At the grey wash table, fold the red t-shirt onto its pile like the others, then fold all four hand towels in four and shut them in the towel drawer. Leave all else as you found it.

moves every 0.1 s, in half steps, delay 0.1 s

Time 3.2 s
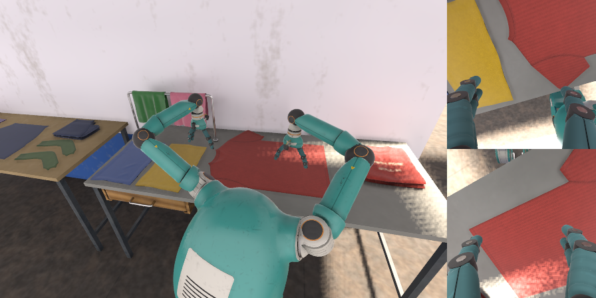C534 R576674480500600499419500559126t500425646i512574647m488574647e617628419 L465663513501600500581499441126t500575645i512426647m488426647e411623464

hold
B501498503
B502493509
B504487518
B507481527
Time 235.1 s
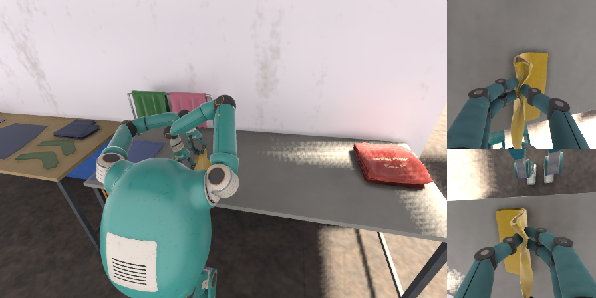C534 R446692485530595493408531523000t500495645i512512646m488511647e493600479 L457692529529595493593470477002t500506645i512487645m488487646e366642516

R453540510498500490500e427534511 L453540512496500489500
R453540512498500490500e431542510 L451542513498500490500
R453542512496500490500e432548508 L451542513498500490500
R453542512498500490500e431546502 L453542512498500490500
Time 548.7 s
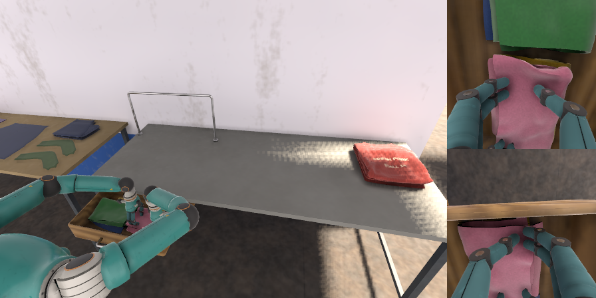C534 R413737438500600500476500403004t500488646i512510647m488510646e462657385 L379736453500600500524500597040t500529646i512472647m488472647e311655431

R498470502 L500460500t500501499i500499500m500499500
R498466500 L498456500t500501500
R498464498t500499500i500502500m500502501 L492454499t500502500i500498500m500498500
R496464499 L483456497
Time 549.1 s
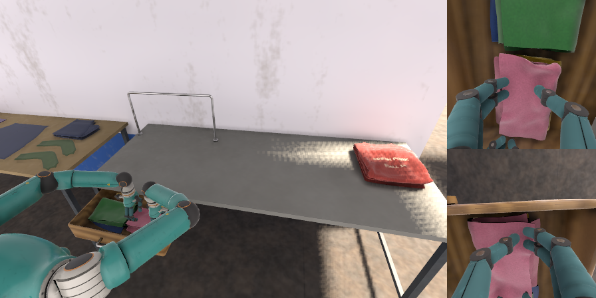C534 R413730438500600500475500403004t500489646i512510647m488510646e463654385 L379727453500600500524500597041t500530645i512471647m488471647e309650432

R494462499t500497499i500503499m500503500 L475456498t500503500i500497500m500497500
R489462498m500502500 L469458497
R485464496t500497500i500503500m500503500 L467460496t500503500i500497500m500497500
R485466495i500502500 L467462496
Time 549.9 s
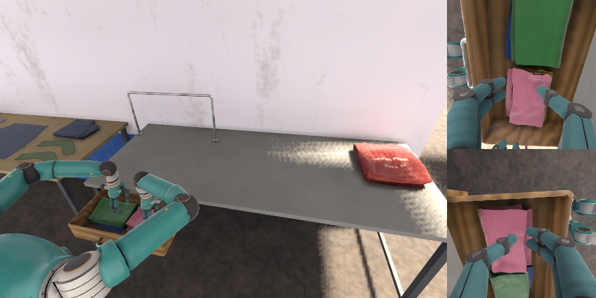C534 R408715436500600500476500403015t500484645i512516646m488515647e463647387 L365710452500600500524500597052t500535645i512466647m488466647e292639434

R478478488t500496500i500504500m500504500 L460476493t500502500i500498500m500498500
R475478486 L456476493t500502500
R473480484t500496500i500504500m500504500 L456478493t500503500i500498500m500498500
R475486484e492486510 L460484493t500502500
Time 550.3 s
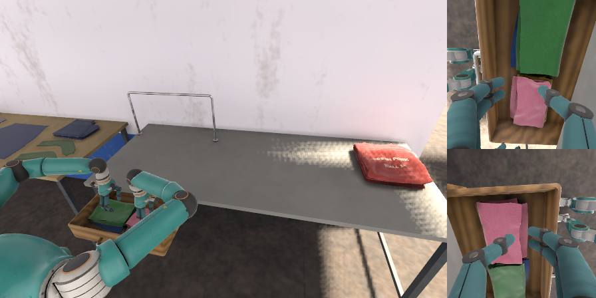C534 R402710433500600500476500403023t500479645i512519646m488519647e461645388 L356705450500600500524500597055t500537645i512464646m488464647e282636433

R477490486t500497500i500503500m500503500e491488508 L466488494t500502500i500498500m500498500
R481492487 L473490495
R486492492 L479492498
R491498495i500501500 L485500496
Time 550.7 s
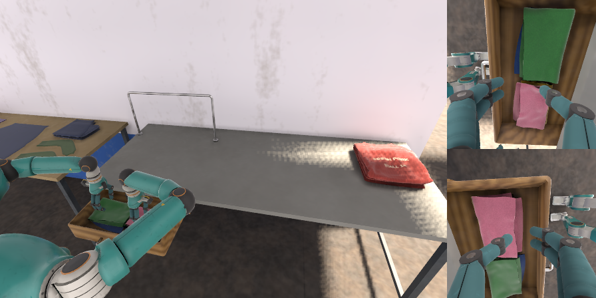C534 R398707430500600501476501403029t500476646i512522647m488522647e460643390 L349702449500600500524500597059t500539645i512463646m488463647e276634431

R495498497
L498500500
hold
hold
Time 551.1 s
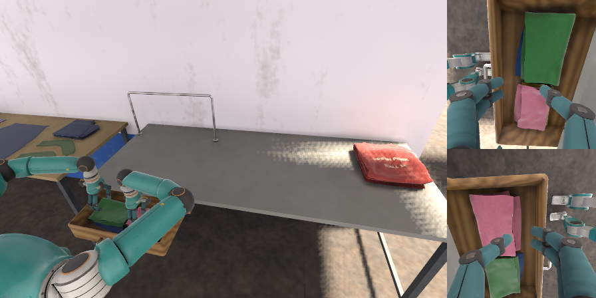C534 R397707430500600500476500403030t500476646i512523647m488523647e459643390 L348702449499600500524500597059t500539645i512463646m488463647e275634431

R500500498
R497500494
R494500487
R493500481
R489502473502500500500
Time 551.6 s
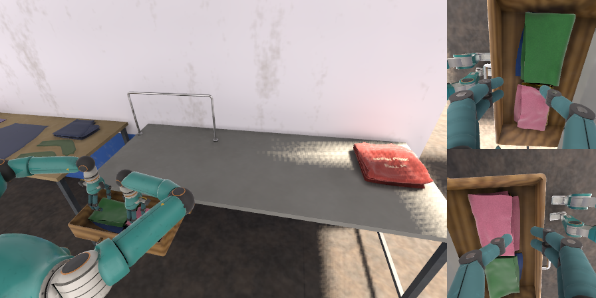C534 R396707428500600500476500403030t500476646i512523647m488523647e460643389 L348702449499600500524500597059t500539645i512463646m488463647e275634431

R486502468504500499500
R486504464
R483506460502500500500
R483506460504500497500
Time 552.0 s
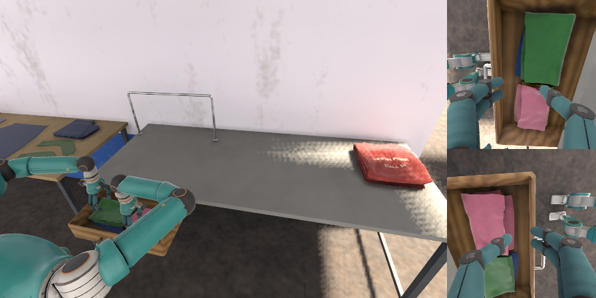C534 R393707421500600503476503403030t500476646i512523647m488523647e461644389 L348702449499600500524500597059t500539645i512463646m488463647e275634431

R483508460504500497500t500501500i500499500m500499500
R483512458506500499500
R485518458510500498500
R485526458512500498500t500504499i500497499m500497499
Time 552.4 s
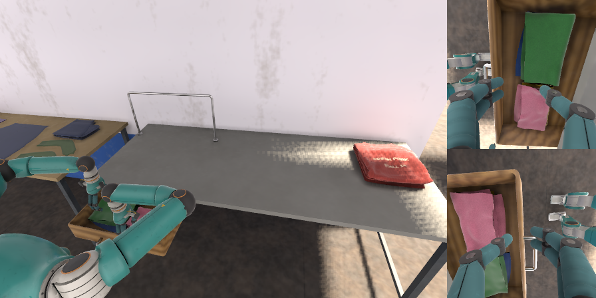C534 R389710410502600509476509403028t500477645i512522647m488522647e460646389 L348702449499600500524500597059t500539645i512463646m488463647e275634431

R485534460513500496500t500502500i500498500m500498500
R488540468513500496500t500503499i500498499m500497499
R492542477515500495500t500502500i500498500m500498500
R497546482519500495500i500499500
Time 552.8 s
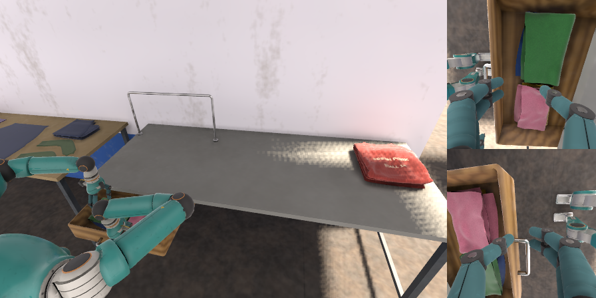C534 R386719403506598520476520405022t500480645i512520646m488519646e457652390 L348702449499600500524500597059t500539645i512463646m488463647e275634431

R498550486523498494500t500505498i500496499m500496499
R500552490523498494500t500500501i500500501m500500501
R501550494523500494500t500502500i500498500m500498500
R501544496525500494500t500500501i500499501m500499501
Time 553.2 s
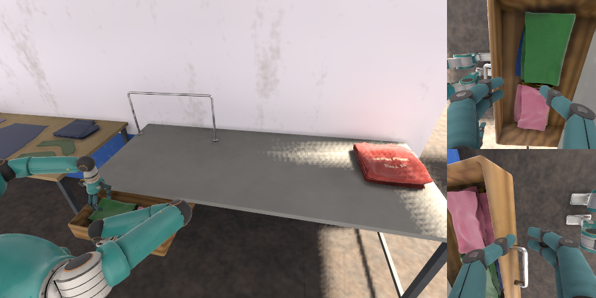C534 R386730402510593537478538410019t500482645i512518646m488518646e453662390 L348702449499600500524500597059t500539645i512463646m488463647e275634431

R502540500527500493500t500504500i500496500m500495500
R505536503527500493500i500496500
R505534507527500493500t500504500i500495500m500495500
R506528511529500493500t500504500i500496500m500496500
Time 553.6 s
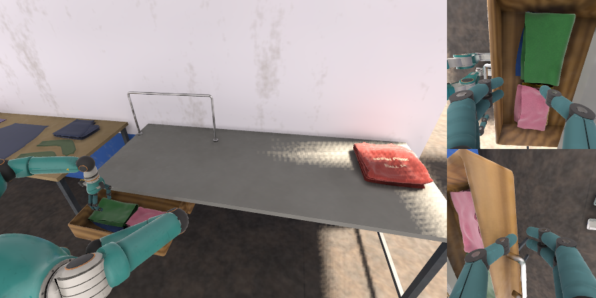C534 R387738403514582555480557420011t500486645i512514646m488513647e449671389 L348702449499600500524500597059t500539645i512463646m488463647e275634431

R507524515527500493500t500501500i500499500m500499500
R505520515523500494500t500504499i500497499m500496499e480518503
R503514516519500495500t500501500i500498500m500499500e483512505
R503508516514500498500t500503499i500497499m500497499
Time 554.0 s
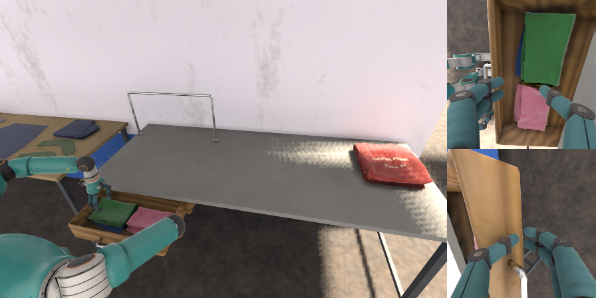C534 R388742406517572568483570431005t500489645i512512646m488510646e445676389 L348702449499600500524500597059t500539645i512463646m488463647e275634431

R504504513510500498500t500507497i500494498m500494498
R504502510508500497500t500500501i500499500m500499500
R501502506t500502500i500498500m500498500
R500502502502500500500t500496502i500503501m500504501
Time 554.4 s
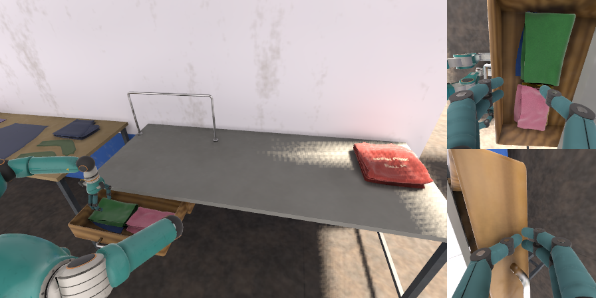C534 R389742409519566573484575436000t500492644i512508645m488507645e444677389 L348702449499600500524500597059t500539645i512463646m488463647e275634431

Ri500502501m500503501
hold
hold
R500500502
R501500504
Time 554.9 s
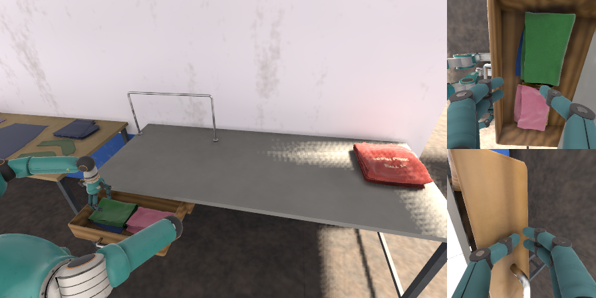C534 R389743409519566573484575436004t500489645i512510646m488510646e444677389 L348702449499600500524500597059t500539645i512463646m488463647e275634431

R501500508502500500500
R504500511
R505502515504500499500
R505502519t500498501
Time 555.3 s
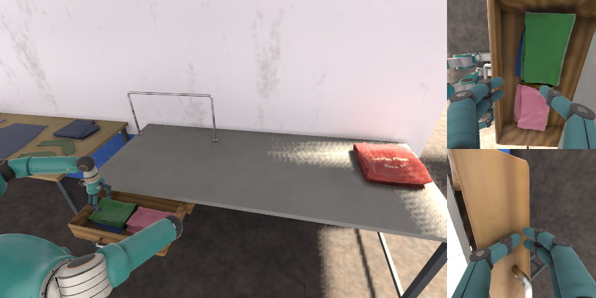C534 R390743411519564574485577438002t500491644i512510646m488510646e444677389 L347702449499600500524500597059t500539645i512463646m488463647e275634431

R506502523504500499500t500497502
R507502529506500499500t500496502
R508504533508500497500t500495502
R510504535508500497500t500495502
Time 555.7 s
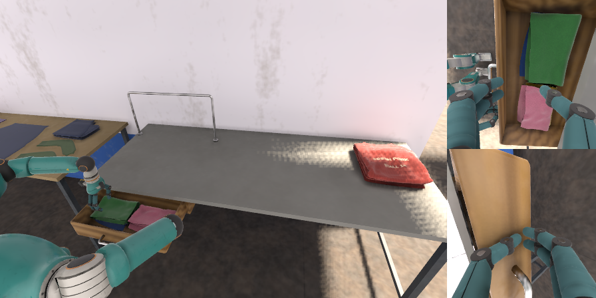C534 R391743416519562576485579440002t500491645i512510646m488510646e445676390 L348702449499600500524500597059t500539645i512463646m488463647e275634431

R510502537508500499500t500495502
R511502539508500499500t500495502
R511502541508500499500
R511500541508500499500t500495502
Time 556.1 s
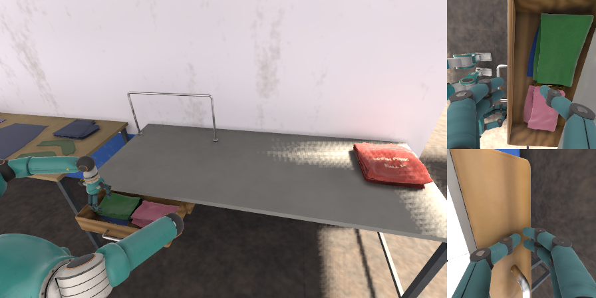C534 R393744425520556580487583446003t500490645i512510646m488510646e445674390 L348702449499600500524500597059t500539645i512463646m488463647e275634431

R509500541506500499500t500495502
R509500539506500499500t500494502
R511498539506500499500
R511498539506500499500
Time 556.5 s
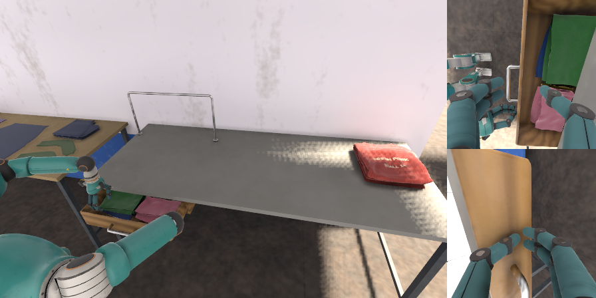C534 R395744432521553582487585449004t500489645i512510646m488510646e446673391 L348702449499600500524500597059t500539645i512463646m488463647e275634431

R511500541506500499500e497488509
R509500541506500497500t500495502
R509500539506500497500
R511500539506500499500
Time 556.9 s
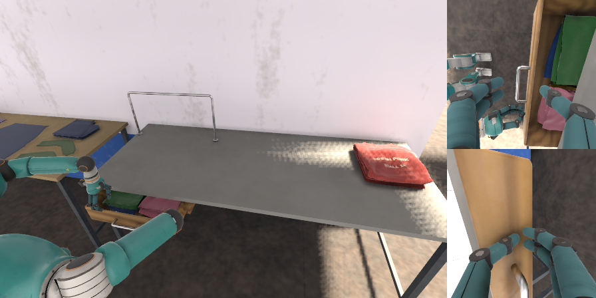C534 R397743442522548585489588453005t500488646i512510646m488510646e445671392 L348702449499600500524500597059t500539645i512463646m488463647e275634431

R511500539506500499500
R511500539506500499500
R509500539506500499500
R509500539504500499500
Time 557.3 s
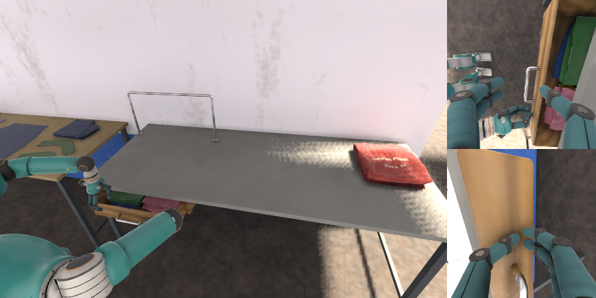C534 R399744449522545587489589457005t500488646i512510646m488510646e444671392 L348702449499600500524500597059t500539645i512463646m488463647e275634431

R509500539504500499500
R509500539506500499500
R509500539
R510500537504498499500
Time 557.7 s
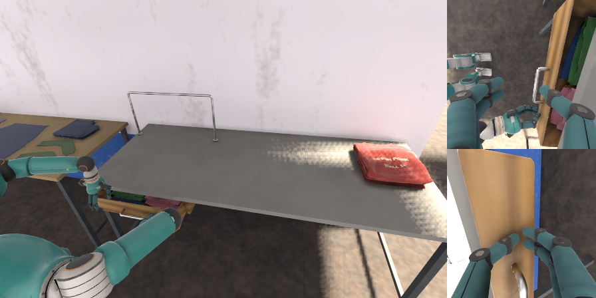C534 R401744457522541588490591460005t500488646i512510646m488510646e443671393 L348702449499600500524500597059t500539645i512463646m488463647e275634431

R510500535t500497501
R508500535502500500500e489494506
R507500531502500500500
R507500527502500500500
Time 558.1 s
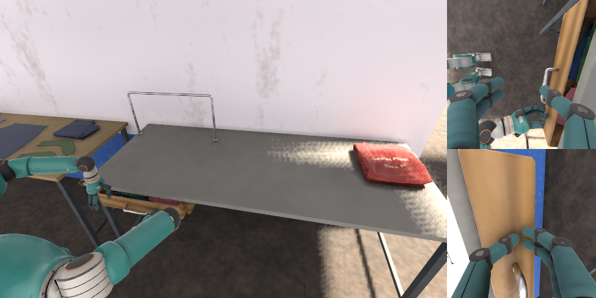C534 R403743465522539589490592462005t500488646i512510646m488510646e441670394 L348702449499600500524500597059t500539645i512463646m488463647e275634431

R506502523
R505502519502500498500
R505500515t500498501
R504500511
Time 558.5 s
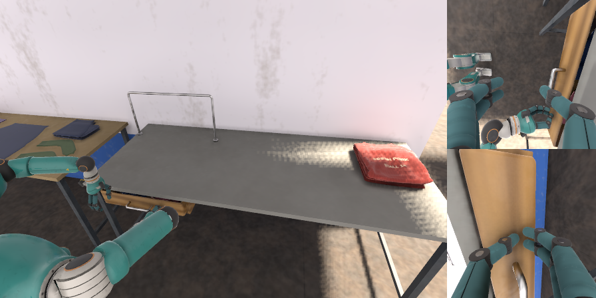C534 R404744470522538590492593463005t500488646i512510646m488510646e440670394 L348702449499600500524500597059t500539645i512463646m488463647e275634431

R504500510
R503500508t500498501
hold
hold
